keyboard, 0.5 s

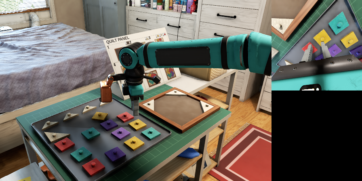R -8 488 793, 1 100 0, 19 0 -98, 30. Camera 1411, 0 45 89, 100 1 0

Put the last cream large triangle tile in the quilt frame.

> a133 s44
